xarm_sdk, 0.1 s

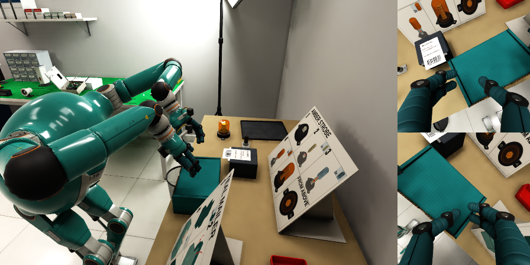R 542 -79 157, 43 15 -89, 72 -65 24, 13, tips 0 -14 144, 12 15 145, -12 16 145. L 526 83 162, 57 -12 -81, -42 -89 -17, 38, tips 0 35 145, 12 -20 146, -12 -20 146. Base. Camera 691 -655 615, -18 86 -48, 98 19 -2
right.set_servo_cartesian([542.2, -79.3, 157.2, 164.8, -22.9, 53.9])
right.set_gripper_position(86)
right.move_thumb(0.0, -14.1, 143.6)
right.move_index(11.5, 15.2, 145.1)
right.move_middle(-11.5, 16.3, 144.9)
left.set_servo_cartesian([525.7, 82.8, 161.9, -168.3, -33.9, -32.0])
left.set_gripper_position(259)
left.move_thumb(0.0, 35.5, 145.3)
left.move_index(11.5, -19.8, 146.3)
left.move_middle(-11.5, -20.2, 146.2)
base.move(0.0, 0.0, 0.0)

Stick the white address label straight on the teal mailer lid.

right.set_servo_cartesian([555.7, -73.5, 163.0, 168.0, -22.2, 37.7])
right.set_gripper_position(0)
right.move_thumb(0.0, -1.0, 138.6)
right.move_index(11.5, 4.2, 142.1)
right.move_middle(-11.5, 5.3, 141.9)
left.set_servo_cartesian([538.3, 96.8, 166.9, -179.8, -35.8, -3.3])
left.set_gripper_position(175)
left.move_thumb(0.0, 24.1, 145.1)
left.move_index(11.5, -18.8, 146.7)
left.move_middle(-11.5, -19.7, 146.3)
base.move(0.1, 0.1, 0.0)
